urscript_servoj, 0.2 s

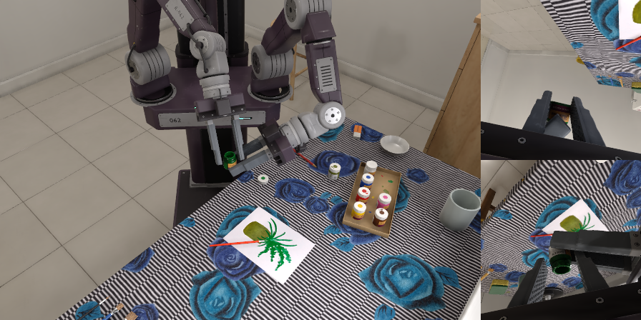R joints -40 9 114 -33 27 51, 446 50 179, 58 16 -80, -26 96 0, 43. L joints 18 31 117 76 73 -147, 445 57 152, 24 -90 -38, 97 26 0, 30. Torso joints 494. Camera 1125 50 803, -73 3 -68, 4 100 0
servoj([-0.6943, 0.1529, 1.9955, -0.5831, 0.4657, 0.8841]) # right
rq_move(155) # right
servoj([0.3072, 0.5475, 2.0411, 1.3205, 1.2677, -2.5582]) # left
rq_move(187) # left
set_torso([0.494])

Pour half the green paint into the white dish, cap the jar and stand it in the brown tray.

servoj([-0.6988, 0.1434, 1.9857, -0.5671, 0.4837, 0.8685]) # right
rq_move(202) # left
